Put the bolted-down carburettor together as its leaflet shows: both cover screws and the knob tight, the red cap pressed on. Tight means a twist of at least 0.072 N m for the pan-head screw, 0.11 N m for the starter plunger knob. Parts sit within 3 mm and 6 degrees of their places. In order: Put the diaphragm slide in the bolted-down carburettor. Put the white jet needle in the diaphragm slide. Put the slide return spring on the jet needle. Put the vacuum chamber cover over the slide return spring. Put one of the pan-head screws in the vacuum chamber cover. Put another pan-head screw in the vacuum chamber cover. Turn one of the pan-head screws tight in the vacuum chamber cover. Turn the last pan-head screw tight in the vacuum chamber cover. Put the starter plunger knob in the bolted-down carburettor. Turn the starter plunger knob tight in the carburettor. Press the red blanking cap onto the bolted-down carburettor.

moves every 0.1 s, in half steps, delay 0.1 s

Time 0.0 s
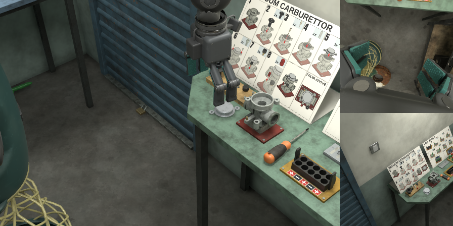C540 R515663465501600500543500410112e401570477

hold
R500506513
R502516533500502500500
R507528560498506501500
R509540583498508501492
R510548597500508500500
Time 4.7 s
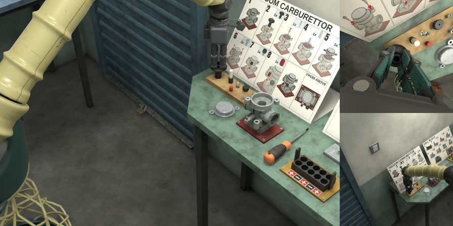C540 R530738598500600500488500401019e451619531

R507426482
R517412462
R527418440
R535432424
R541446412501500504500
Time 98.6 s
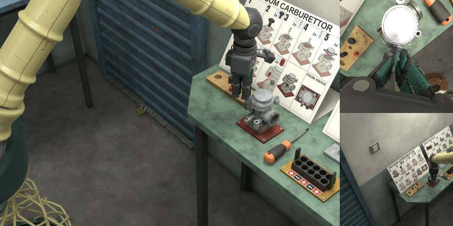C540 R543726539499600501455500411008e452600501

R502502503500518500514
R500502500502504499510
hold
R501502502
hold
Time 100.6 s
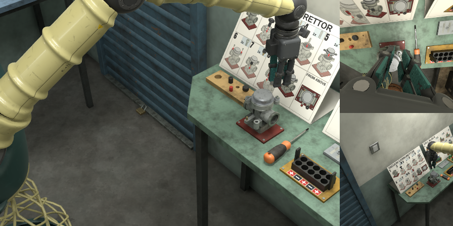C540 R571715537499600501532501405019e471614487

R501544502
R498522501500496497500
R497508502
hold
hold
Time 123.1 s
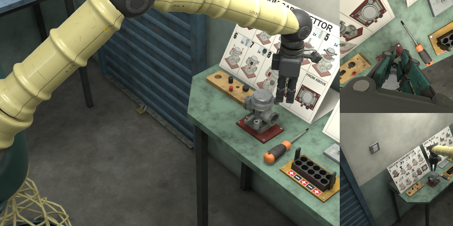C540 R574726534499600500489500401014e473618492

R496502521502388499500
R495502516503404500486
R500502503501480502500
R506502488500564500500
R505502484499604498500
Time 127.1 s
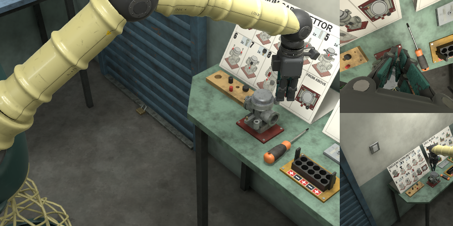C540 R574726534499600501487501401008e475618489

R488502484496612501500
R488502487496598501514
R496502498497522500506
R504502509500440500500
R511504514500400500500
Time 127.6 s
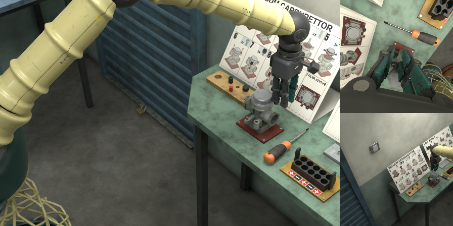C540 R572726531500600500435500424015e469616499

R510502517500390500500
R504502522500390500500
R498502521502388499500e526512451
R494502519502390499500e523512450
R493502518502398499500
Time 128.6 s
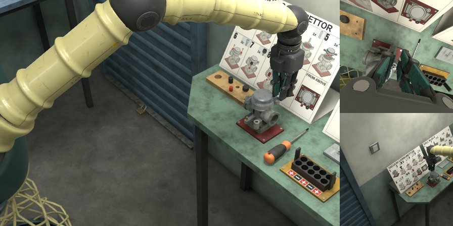C540 R573726538500600500565500424014e478621482

hold
R504502492498548501493
R506504485497594500493
R505502484499610498489
R500502480499612498500
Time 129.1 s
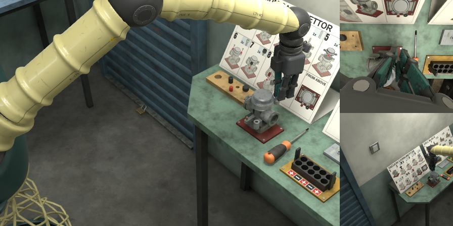C540 R574726536499600500528500404008e477620486

R497502480497612500500
R493502480497612500500
R490502483497612500500
R488502487498598501514
R496502498498520501506
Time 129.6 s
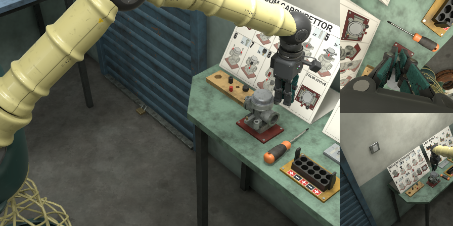C540 R573726531500600501432501426008e470616497

R506502511497438500500e518506471
R511504514499398498500e528510454
R509504518500390500500e528514454
R503504520500390500500
R498504521501390502500
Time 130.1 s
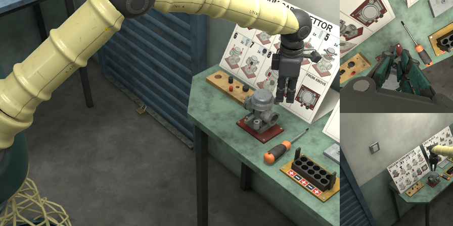C540 R574726534499600500490500400014e474618492

R496502521503388500500
R493502518502404499486
R498502504502482499500
R504504489500564500500
R504502482500606500500
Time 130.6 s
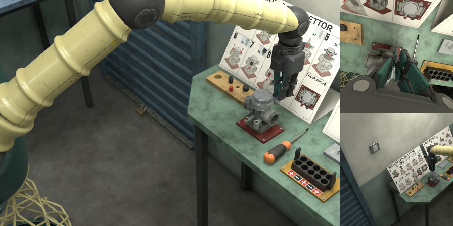C540 R573726537499600500547500412008e478620484

R502502479499614498500
R497502480497612500500
R493502480497614500500
R488502481497614500500
R488502487497598500514e473490545
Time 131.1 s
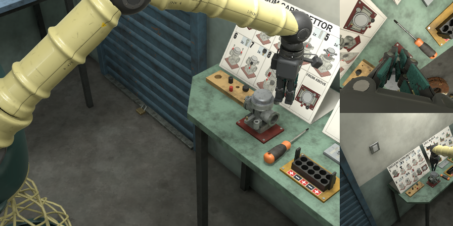C540 R573726531499600501448501415008e472617495

R496502498497520500506e496500511
R506502511497438500500
R511504514498400501500
R509504518500390500500
R504502519502390499500
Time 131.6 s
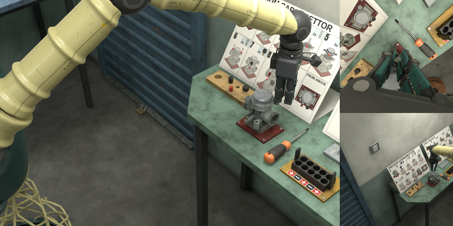C540 R573726533499600500471500404014e472617494

R500502520502390499500
R496504521500390500500
R493502518500406500486
R498502504502482499500
R506504488502564499500e492494513
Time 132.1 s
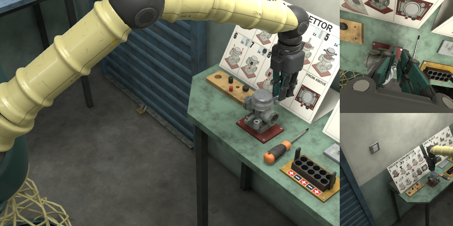C540 R573726538499600499557500418010e477620484

R504502482500604500500
R502502479498612501500
R497502480497612500500
R493502480497612500500
R488502481497614500500
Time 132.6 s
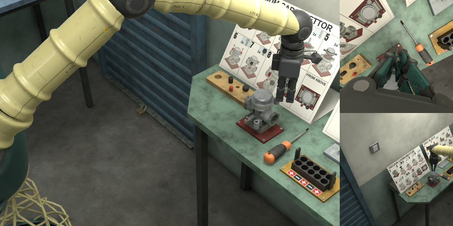C540 R574726533499600501467501405008e474618492

R488502487496598501514
R496502498497520500506
R506502511497438500500
R512504513500400500500
R509504518500390500500
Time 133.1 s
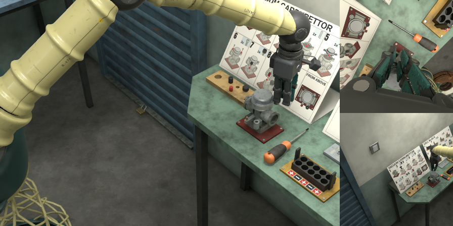C540 R573726532500600500451500413014e470616497

R503502520500388500500
R497502522500390500500e526514451
R493504520501390502500
R492502516503406500486
R498502504502482499500
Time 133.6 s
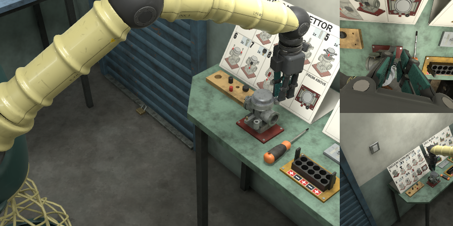C540 R573726537499600500549500413014e477620485

R504504489500564500500
R504502482500604500500
R500502480499612498500
R497502480497614500500
R493502480497614500500
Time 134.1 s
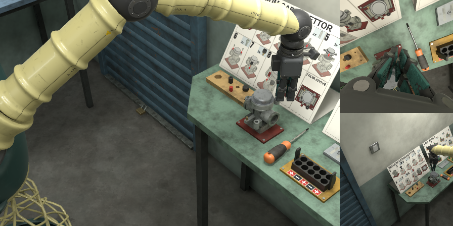C540 R574726534500600501487501401008e475618489

R488502481496614501500
R488502487496598501514
R496502498498520501506
R506502511500438500500
R512504513500400500500
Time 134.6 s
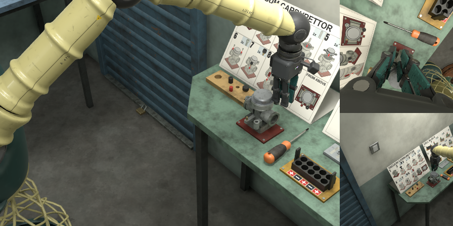C540 R572726531500600501435500424014e469616499

R509504518500390500500e530514450
R503504520500388500500e529514451
R497504522500388500500e522512456
R493502520502390499500
R490502517502398499500
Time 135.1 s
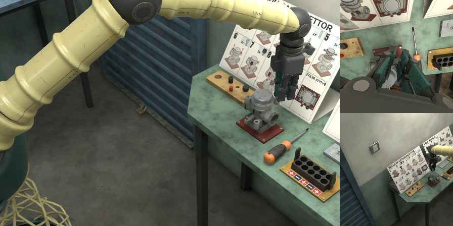C540 R573726536499600500532500405014e476619487

R493504510500436500500
R495502504500478500500
hold
R499502498
R499502498501508502487
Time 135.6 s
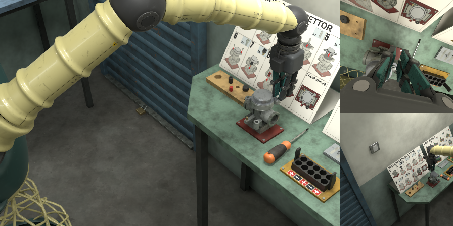C540 R573726538500600500566500424014e478620482

R502502493500546500500
R506502485500588500500
R506500481498608501500
R502500479497614500500
R497500480497612500500
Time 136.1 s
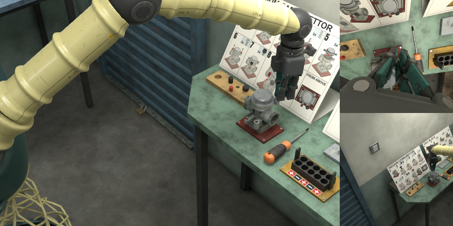C540 R574726535499600501508501400008e476619487

R493500480497612500500
R488500481496612501500e470488550
R488500487496596501514
R496500498497520500506
R507502510500438500500
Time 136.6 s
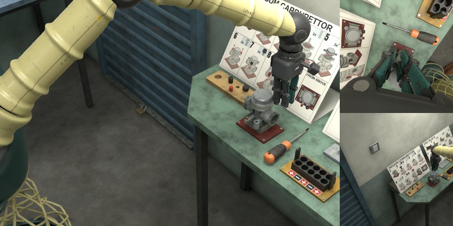C540 R572726530499600501426500433021e469616499

R511502514500398500500
R509502518500388500500
R502500523500388500500
R497500522500390500500
R494500519503390500500
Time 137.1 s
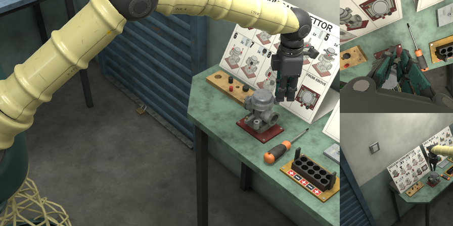C540 R574726535499600500512500401014e475619490

R494500515503406500486
R500500503500482500500e505504486
R504500489500564500500
R505500484500604500500
R502500479499612498500
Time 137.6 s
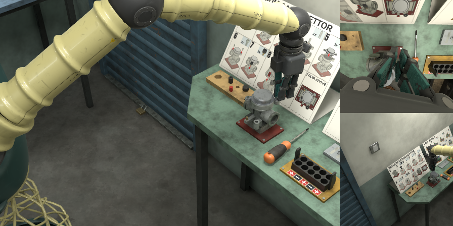C540 R574726536499600501527501404008e477620485

R497500480497610500500
R493500480496610501500
R490500483496610501500
R488500487496594501514
R496500498497518500506
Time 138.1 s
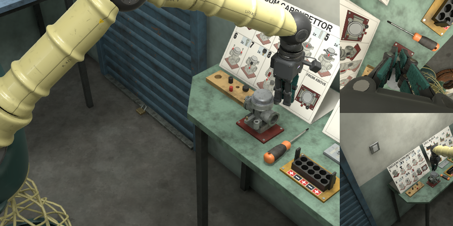C540 R572726531500600501432501427009e470616497

R507502510497436500500
R512502513500396500500
R509502518501388502500
R502502523500388500500
R497500522502388499500e526512451
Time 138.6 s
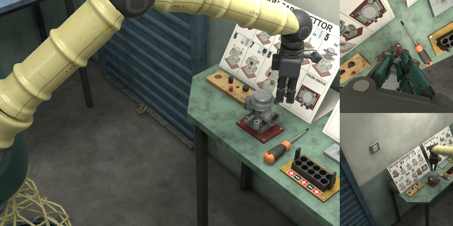C540 R574726534499600500490500401014e473618492

R493500520503388500500e523512448
R494500515503404500486e519510458
R500500503500482500500e506504491
R504500492499564498500
R505500484499602498500
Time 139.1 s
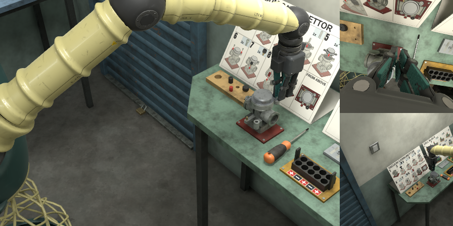C540 R573726537499600500547500412008e478620483

R503500480499610498500
R498500481497610500500
R496500481497608500500
R491500482497608500500
R489500486497594500515
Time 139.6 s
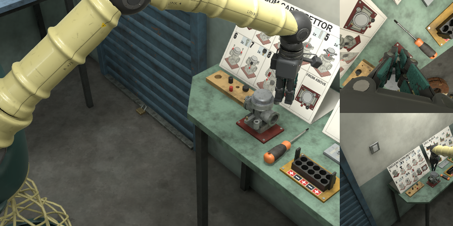C540 R573726532500600501449501414008e472617494

R495500496498524501506
R503502510498448501500
R508502514498410501500
R505502516500402500500
R502500516500402500500e524510452
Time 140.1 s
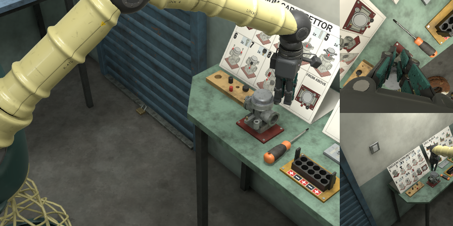C540 R573726533499600500464500407014e471617495

R499500516500404500500
R499502516501406502500
R496500515503412500500
R494500509502444499500
hold
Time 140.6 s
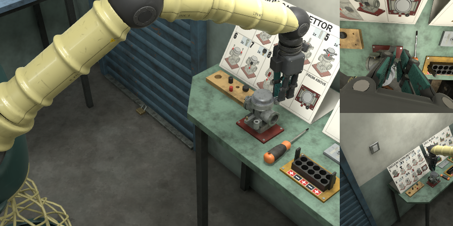C540 R573726537500600500546500411014e477620484

R498500501500498500500
hold
R500500500500500500486
hold
R499502498
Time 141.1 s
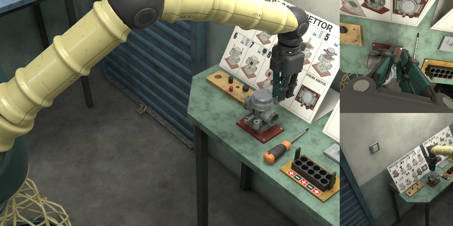C540 R573726537500600500549500413008e477620483

hold
R499502498500506500500
R501502494500534500500
R502502489500564500500
R500502487498576501500
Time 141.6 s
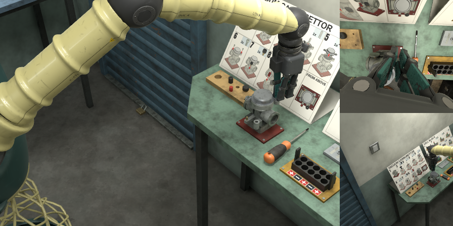C540 R573726536500600501534501406008e477619484

R499502486497580500500
R498502487497580500500
R495502486497580500500
R495502486497580502500
R494502489497574502500
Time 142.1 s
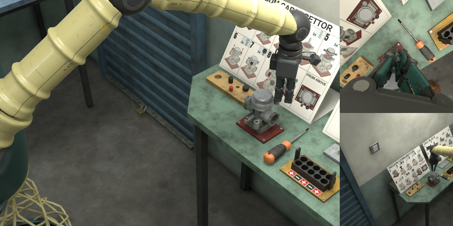C540 R573726533500600501462501408008e472617493

R497502492497548500500e490496520
R498502497499518498514
R500502497500502500506
hold
hold
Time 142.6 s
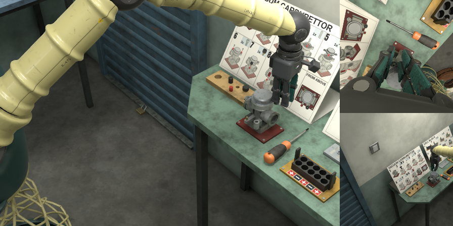C540 R572726531499600501437500422015e470616497

hold
hold
R498488497499494498500
R496474488499482498513
R490468463500458500500
R482476439500436500533
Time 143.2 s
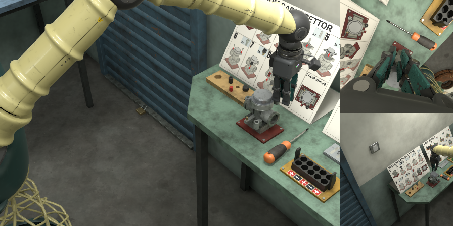C540 R572724530500600500442500418015e469614495

R479494426501420502500
R479506426500410500514
R482522429500408497500
R482534436502408493500
R484552445506410488500e515510386
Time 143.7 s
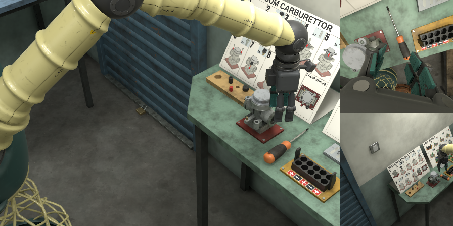C540 R567723512501600500513500401054e469607471

R488568457509416486500
R492570476511442484500
R498560494511470484500
R500542503512490486500
R500524503513498488500
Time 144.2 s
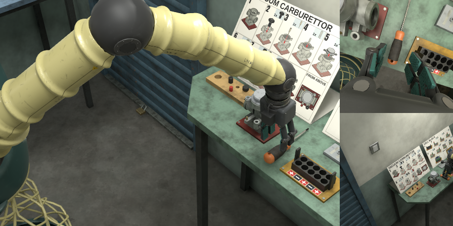C540 R564740502511599511569500427054e474612448

hold
R499502498503502498500
hold
hold
hold
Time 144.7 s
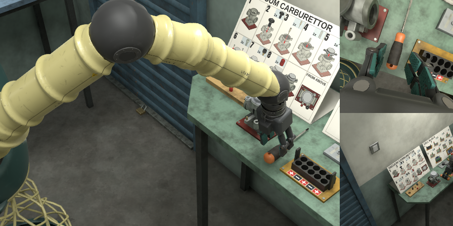C540 R564743503517597517569501428054e474613444

hold
R500516503499500498494
R498532504
R498542504
R498540501
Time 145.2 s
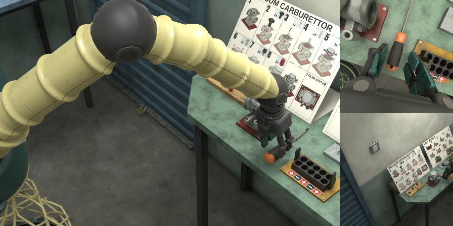C540 R564747503518597517569500427048e475614445

R500528500
R498518501
R498508501
R498502501500500500460
R500498500500500500460
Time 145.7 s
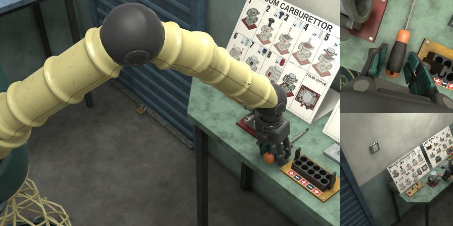C540 R564754503517597516569500427048e478618447

R500498500500500500460
R500498500500500500467
R498496501
R498486501
R498472501
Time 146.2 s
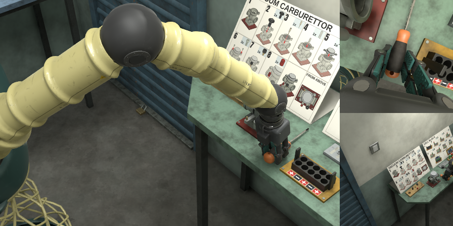C540 R564754503517597516569500427033e478618447

R500452500500502500500
R498434501498504501500
R501416504497506502500
R500404507495508506500e468462504
R500398510493512508500e468464514
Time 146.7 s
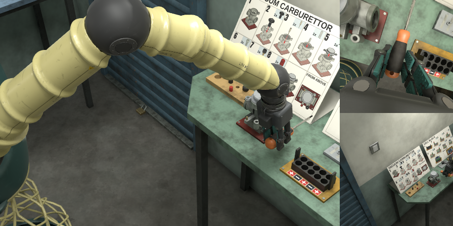C540 R564737503517598515566500425033e472611446

R501400512490516510500e469466528
R504402515490520513500e477472542
R505404516488526517500
R503414518487532522500
R503424520486536525500
